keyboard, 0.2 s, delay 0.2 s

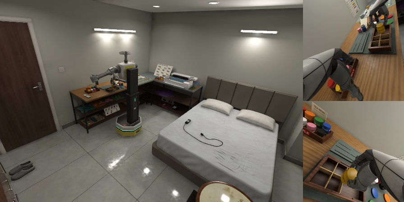R -757 1038 2888, 0 100 2, -69 -1 73, 35, tips 14 24 134, 26 75 135, 7 76 135, -11 47 61. L -995 997 2657, 0 100 0, 9 0 -100, 104, tips 9 10 133, 25 -112 135, 6 -113 135, -11 -113 131. Base. Camera 1179, 2 43 90, 100 -5 0

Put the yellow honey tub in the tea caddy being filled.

R> a11 f8 s21 q3 x15
